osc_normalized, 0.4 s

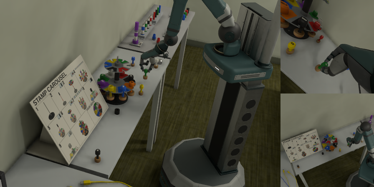R 418 -193 86, 0 0 -100, 86 -51 0, 7, tips 15 31 124, 16 62 125, 7 43 69. Base. Camera 1073 1408 1071, -31 -77 -55, -95 31 9

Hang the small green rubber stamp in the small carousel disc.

[0.354, 0.143, 0.356, -0.005, 0.002, 0.173, 1.00, 0.000, 0.000, 0.000, 0.000, 0.000, 0.000, 0.001, 0.001, -0.026, 0.000, 0.000, 0.000]
